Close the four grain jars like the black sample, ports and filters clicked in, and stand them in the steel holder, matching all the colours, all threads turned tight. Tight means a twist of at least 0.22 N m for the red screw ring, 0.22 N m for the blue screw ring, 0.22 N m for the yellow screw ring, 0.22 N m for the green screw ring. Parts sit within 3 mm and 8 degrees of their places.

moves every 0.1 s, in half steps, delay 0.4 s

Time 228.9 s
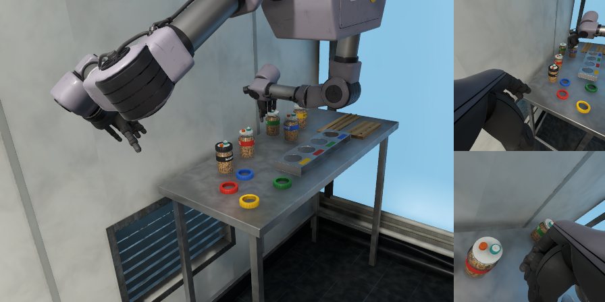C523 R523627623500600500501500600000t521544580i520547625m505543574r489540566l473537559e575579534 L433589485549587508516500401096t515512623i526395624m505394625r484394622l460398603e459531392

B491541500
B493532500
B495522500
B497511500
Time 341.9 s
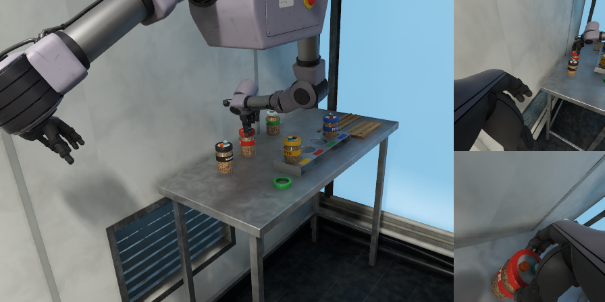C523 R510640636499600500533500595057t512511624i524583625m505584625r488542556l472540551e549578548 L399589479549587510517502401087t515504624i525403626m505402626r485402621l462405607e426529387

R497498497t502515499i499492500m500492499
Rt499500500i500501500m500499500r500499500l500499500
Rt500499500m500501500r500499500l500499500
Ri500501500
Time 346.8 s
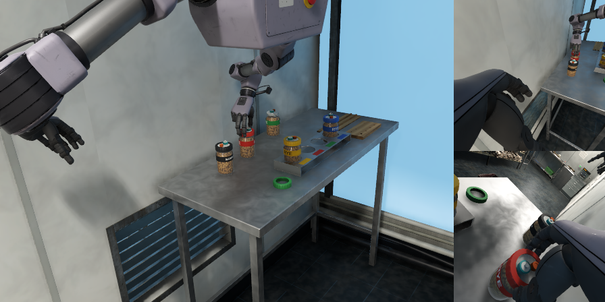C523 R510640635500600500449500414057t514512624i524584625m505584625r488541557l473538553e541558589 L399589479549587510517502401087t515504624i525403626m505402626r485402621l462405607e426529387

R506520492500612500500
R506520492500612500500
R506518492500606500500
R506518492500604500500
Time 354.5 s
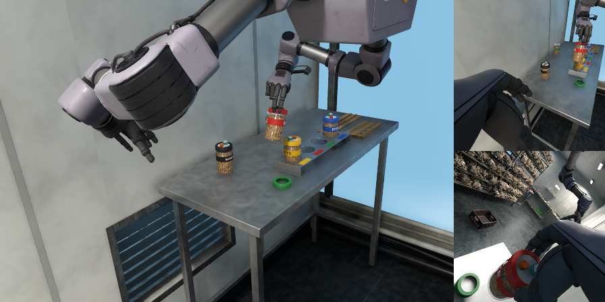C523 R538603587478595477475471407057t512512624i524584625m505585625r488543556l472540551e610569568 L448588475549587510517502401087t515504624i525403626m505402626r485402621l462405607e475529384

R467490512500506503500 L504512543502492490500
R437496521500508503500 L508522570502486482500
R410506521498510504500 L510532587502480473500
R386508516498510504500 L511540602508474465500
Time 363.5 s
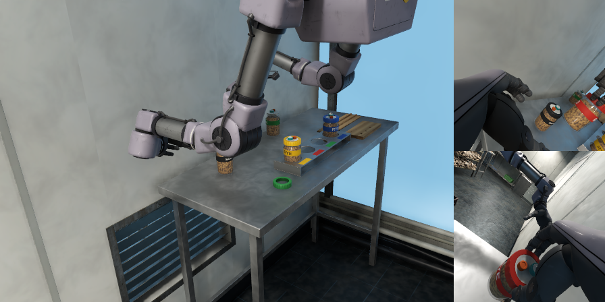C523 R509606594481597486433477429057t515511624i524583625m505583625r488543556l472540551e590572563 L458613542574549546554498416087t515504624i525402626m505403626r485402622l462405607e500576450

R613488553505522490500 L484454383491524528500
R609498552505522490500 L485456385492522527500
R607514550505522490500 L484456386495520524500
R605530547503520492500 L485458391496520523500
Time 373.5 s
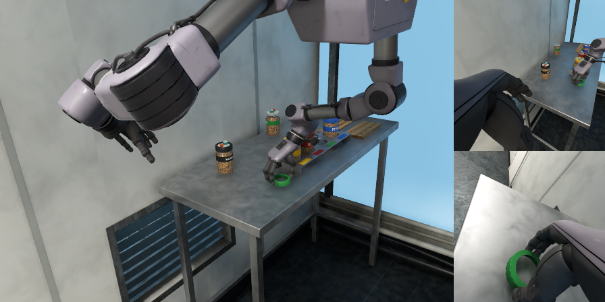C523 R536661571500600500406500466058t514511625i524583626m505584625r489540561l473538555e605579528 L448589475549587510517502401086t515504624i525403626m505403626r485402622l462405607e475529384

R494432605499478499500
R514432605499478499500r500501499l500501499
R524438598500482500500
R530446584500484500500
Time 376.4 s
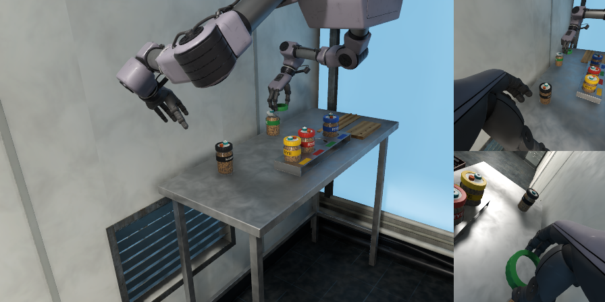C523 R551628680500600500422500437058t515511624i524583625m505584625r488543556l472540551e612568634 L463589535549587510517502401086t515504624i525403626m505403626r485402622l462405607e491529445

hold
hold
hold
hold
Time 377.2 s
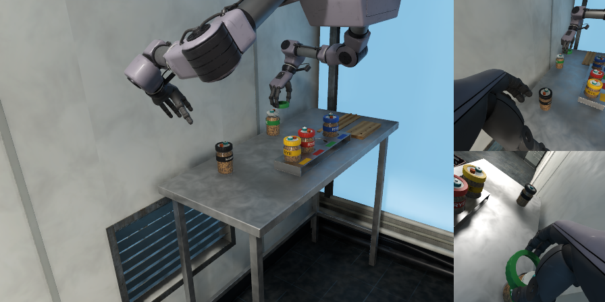C523 R552628685500600500422500437058t515511624i524583625m505584625r488543556l472540551e613568637 L465589540549587510517502401086t515504624i525403626m505403626r485402622l462405607e492529448

R464516531
R477516519501498499500
R490512510
R496504504500500500500t501530494
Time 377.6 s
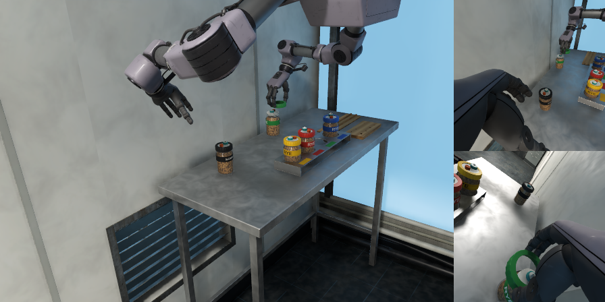C523 R547629689500600500422500437058t515511624i524583625m505584625r488543556l472540551e603564642 L465589540549587510517502401086t515504624i525403626m505403626r485402622l462405607e492529448

hold
hold
R499500501
hold
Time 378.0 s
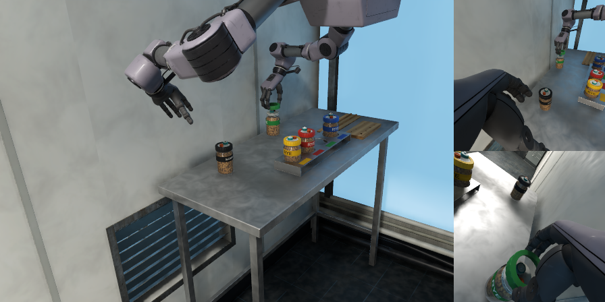C523 R542632693500600500423500437058t515511624i524583625m505584625r488543556l472540551e596560644 L465589540549587510517502401086t515504624i525403626m505403626r485402622l462405607e492529448

hold
R499502499501500499500
R499504496504500493500
R497508494507500490500t504530494
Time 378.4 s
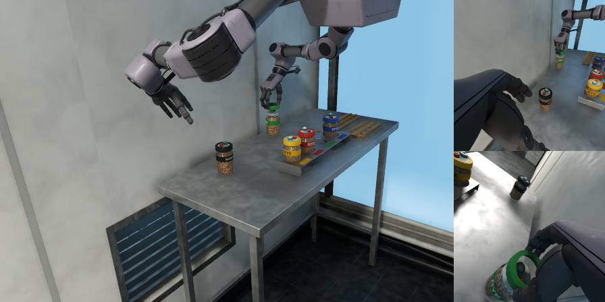C523 R542632693500600500422500437058t513511624i524583625m505584625r488543556l472540551e596560645 L465589540549587510517502401086t515504624i525403626m505403626r485402622l462405607e492529448

R496510496510500488500
R496512496512500486500
R495512494512500486500
R496512496512500486500
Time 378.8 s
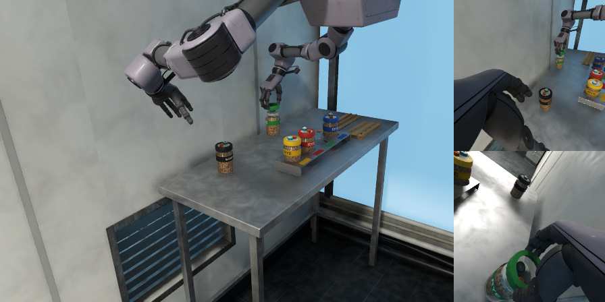C523 R542632693503600502422504437058t513511624i524583625m505584625r488543556l472540551e595561643 L465589540549587510517502401086t515504624i525403626m505403626r485402622l462405607e492529448

R496510496507498490500
R499510499504500493500
R503508503
R507504504500500500500
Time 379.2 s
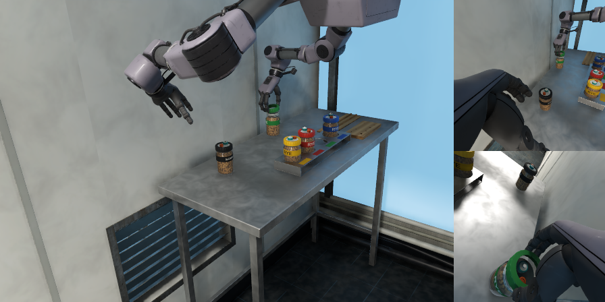C523 R542634692513599510423516438058t514511624i524583625m505584625r488543556l472540551e592563639 L465589540549587510517502401086t515504624i525403626m505403626r485402622l462405607e492529448

R508504506494500508500
R508506506487500515500
R507508507484500521500
R505508506482500522500
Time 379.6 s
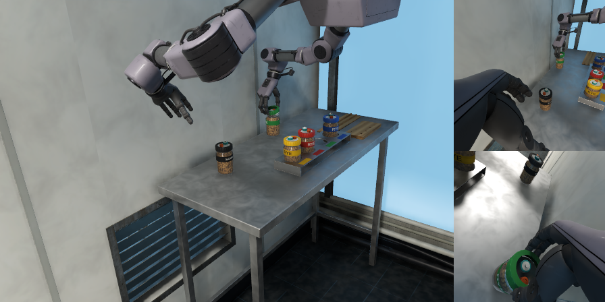C523 R542636692517598513424521438058t514511624i524583625m505584625r488543556l472540551e590563639 L465589540549587510517502401086t515504624i525403626m505403626r485402622l462405607e492529448

R503508503487500515500
R501506501
R500504500
hold
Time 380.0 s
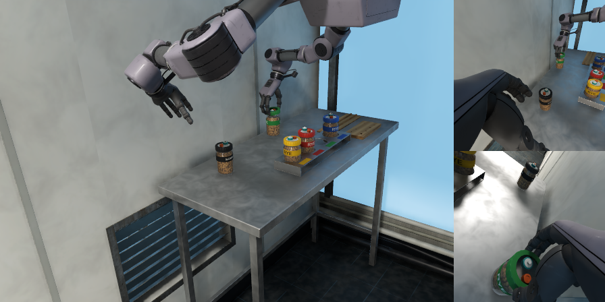C523 R543638693505600504423506437058t514511624i524583625m505584625r488543556l472540551e592559645 L465589540549587510517502401086t515504624i525403626m505403626r485402622l462405607e492529448

hold
R503510494t504534493i499483498m500482497
R504516493501500501500t504539490i499480497m500480495
R507520490t504540490
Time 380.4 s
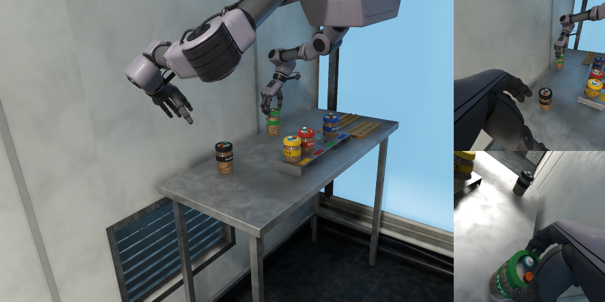C523 R543639693500600499423500437058t514511624i524583625m505584625r488543556l472540551e591557647 L465589540549587510517502401086t515504624i525403626m505403626r485402622l462405607e492529448

R509524489501506499500
R507524490500530497500t503541490i498480497m500480495
R509524489499560499500
R507524488499586499500
R506524489499600499500
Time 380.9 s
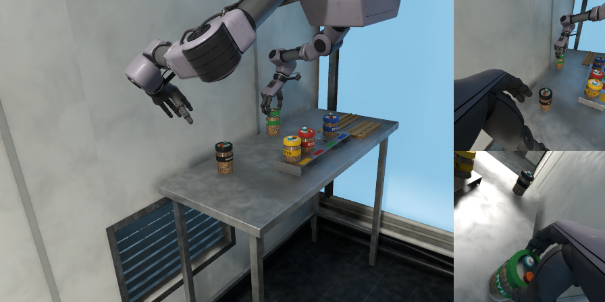C523 R543639693499600500422499437057t515511624i524582625m505583625r488543556l472540551e593559645 L465589540549587510517502401086t515504624i525403626m505403626r485402622l462405607e492529448

R506524489499606499500
R507524490500608500500
R507524490500608500500
R507524490499610499500
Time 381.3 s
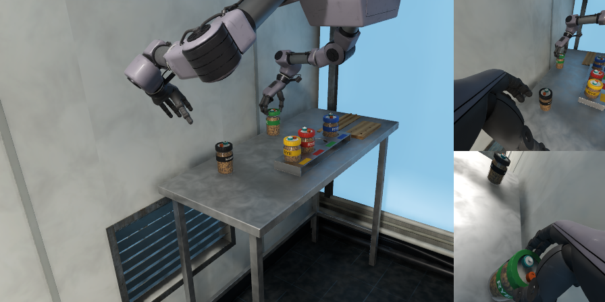C523 R543639693500600501402500478057t513511624i524582625m505584625r488543556l472540551e608570633 L465589540549587510517502401086t515504624i525403626m505403626r485402622l462405607e492529448

R507524490499606499500
R507524490499604499500
R507524490499606499500
R507524490500610497500
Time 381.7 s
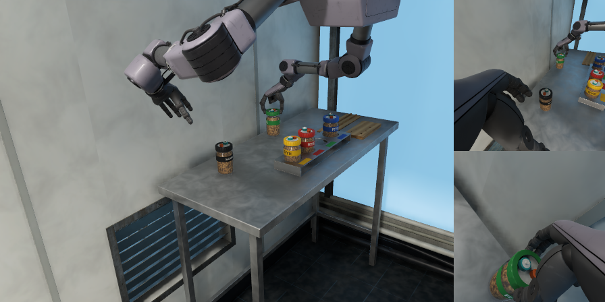C523 R542639693499600500415499553057t513511624i524582625m505584625r488543556l472540551e610576616 L465589540549587510517502401086t515504624i525403626m505403626r485402622l462405607e492529448

R507524490500610497500
R509524489499606499500
R509524489499596499500
R509522489497584497500
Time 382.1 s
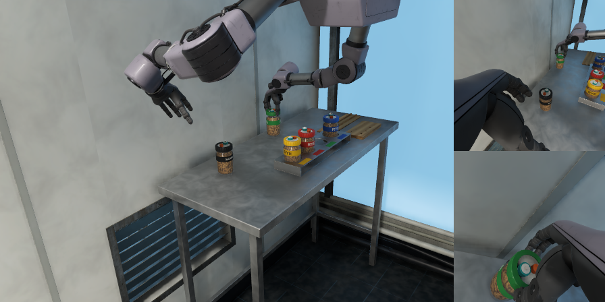C523 R542639694499600500475500597057t513511624i524582625m505584625r488543556l472540551e599577608 L465589540549587510517502401086t515504624i525403626m505403626r485402622l462405607e492529448

R506512492497552497500
R502502496t504533493i499484498m500483497
R500502497499504499500t501513499i500494500m500493499
R499502499t499500500i500501500m500499500
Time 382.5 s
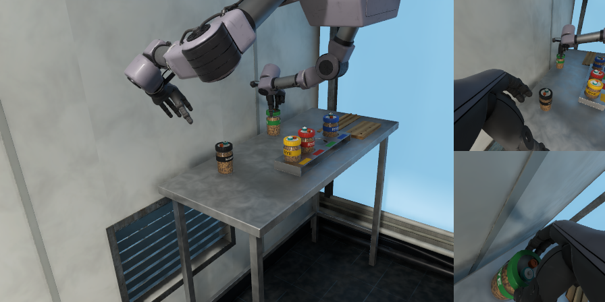C523 R542640694499600501545500589057t513511624i524582625m505584625r488543556l472540551e584571613 L465589540549587510517502401086t515504624i525403626m505403626r485402622l462405607e492529448

Rt500499500m500501500
Ri500501500
Rt501500500m500501500
Rt500498500i500502500m500502500
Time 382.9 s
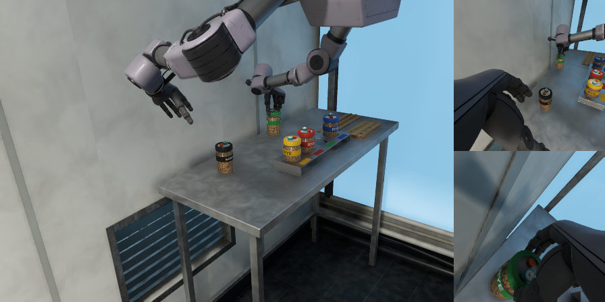C523 R542639694500600500558500581059t512510624i524583625m505584625r488543556l472540551e581570615 L465589540549587510517502401086t515504624i525403626m505403626r485402622l462405607e492529448

Rt501494500i501506500m500506500r500499502l500499502
Rt501494500i501508500m500508500r500499505l500499504
Rt502497500i500505500m500505500r500499505l500499504
R500500500500498500500i500501500r500499505l500499505
R500500500500474500500t501497500i500502500m500503500r500499505l500499504
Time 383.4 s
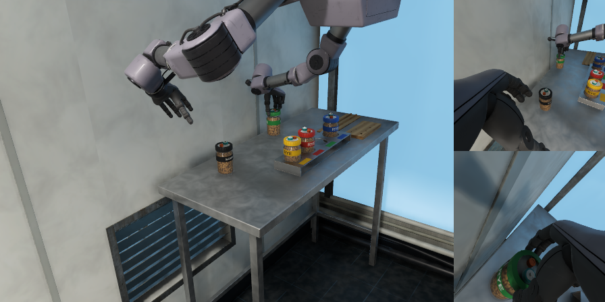C523 R542639694500600500558500581064t513507624i524585625m505587625r488543556l472540551e581570615 L465589540549587510517502401086t515504624i525403626m505403626r485402622l462405607e492529448

R500500500500444500500m500502500r500498504l500499504
R503502497500416500500m500501500r500499503
R500500497500402500500m500498500
R501498499501394501500l500499501
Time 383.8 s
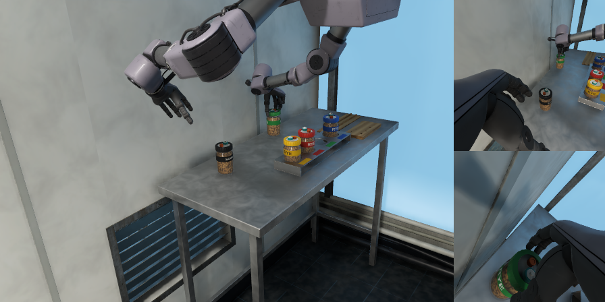C523 R542639694500600500556500583074t514503624i525591625m505593625r488542562l473539556e582571614 L465589540549587510517502401086t515504624i525403626m505403626r485402622l462405607e492529448

R501498499501394501500
R503498500501392501500
R501498501500390500500
R501498501499392501500
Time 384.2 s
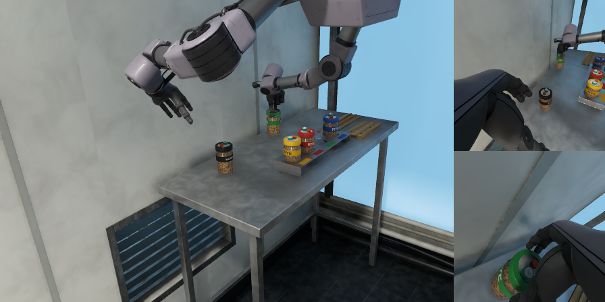C523 R542640693501600499498501600079t515500624i525593625m505594625r489540566l473538559e597576608 L465589540549587510517502401086t515504624i525403626m505403626r485402622l462405607e492529448

R500498500499394501500
R500498500500392503500
R501498501497390503500
R501498501496394501500
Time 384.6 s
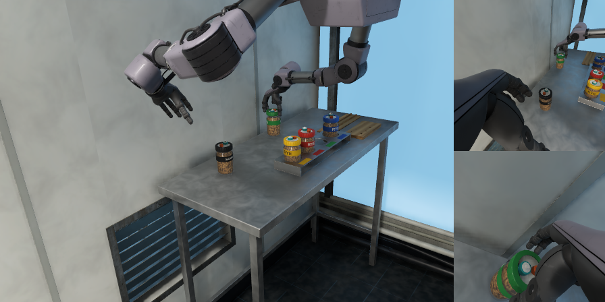C523 R542640693502600500428501569078t515500624i525594625m505593625r489540566l473537560e609576615 L465589540549587510517502401086t515504624i525403626m505403626r485402622l462405607e492529448

R500496503499394501500t500503500i500498500m500498500
R500496503499402501500t500506500i499495500m500495500
R501496501497418500500t500506500i499494500m500495500
R499496499497450500500t500506500i499494500m500495500
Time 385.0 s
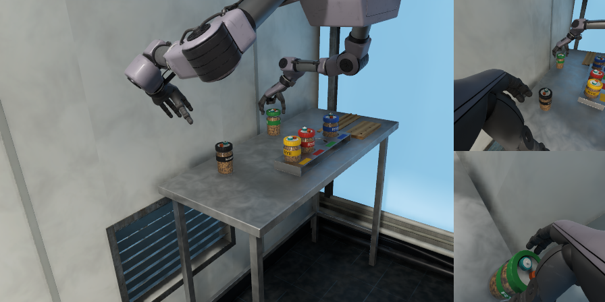C523 R543640693501600501400501500078t515500624i525594625m505593625r489540566l473537560e608570633 L465589540549587510517502401086t515504624i525403626m505403626r485402622l462405607e492529448

R500498497497480500500t500506500i499494500m500495500
Rt500501500i499495500m500495500
R500498500499500499500i499495500m500495500
Rt501501500i500499500m500500501
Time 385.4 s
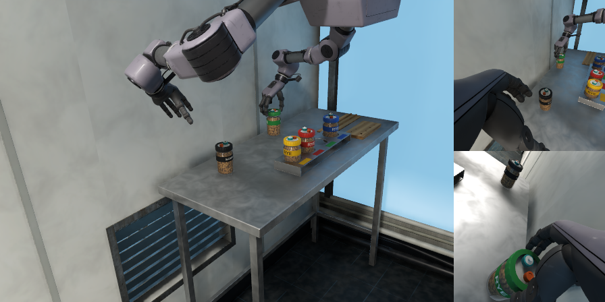C523 R543639694500600501420500440068t515505624i524588625m505589625r489540566l473537560e593558646 L465589540549587510517502401086t515504624i525403626m505403626r485402622l462405607e492529448

Rt501516500i500494500m500495500r500500499l500500499
R500500500t502532496i499488499m500489498r500500497l500500497
Rt503543490i498480497m500481495
Rr500500497
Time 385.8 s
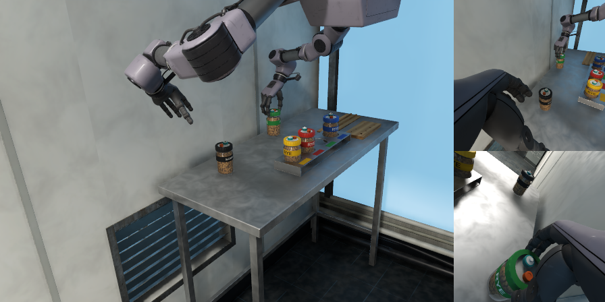C523 R543639693500600500423500437062t515506624i524583625m505584625r489540566l473537560e592557646 L465589540549587510517502401086t515504624i525403626m505403626r485402622l462405607e492529448

Rt504541489i498477496m500479494r500500497l500500498
Rl500500498
R503506497r500500497l500500498
R504512496i498478497r500501497l500500498
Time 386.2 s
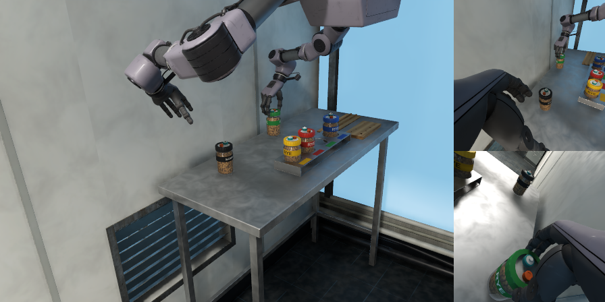C523 R543639693500600500423500437058t514511624i524584625m505584625r489540563l473537557e592557646 L465589540549587510517502401086t515504624i525403626m505403626r485402622l462405607e492529448

R506516492
R507520490500504500500r500501497l500501498
R509520492500528500500
R509520492499556499500
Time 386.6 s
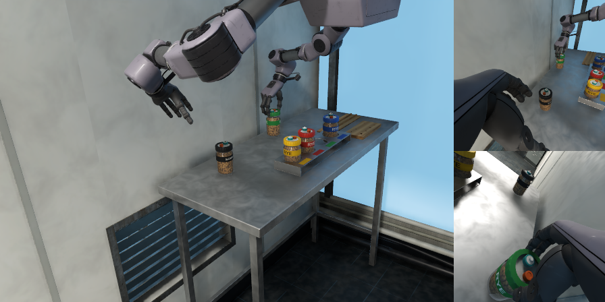C523 R543639693500600500423500437057t514511624i524583625m505583625r488541559l473537555e592557646 L465589540549587510517502401086t515504624i525403626m505403626r485402622l462405607e492529448

R509520489499582499500m500480495r500501499l500501498
R509520489499600499500
R509520489500606500500
R507520490500608500500
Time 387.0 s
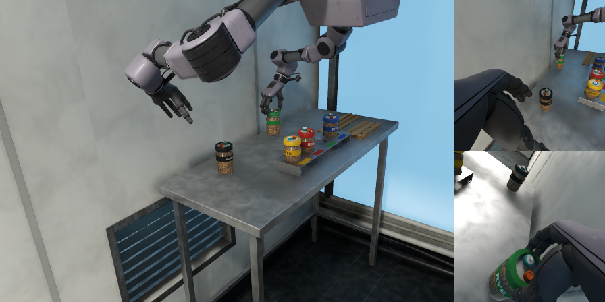C523 R543640693500600501412500453057t513511624i524583625m505583625r488542556l473538553e599563641 L465589540549587510517502401086t515504624i525403626m505403626r485402622l462405607e492529449

R510520490500610500500l500501500
R509520492499608499500
R507520490499606499500
R506520489499606499500
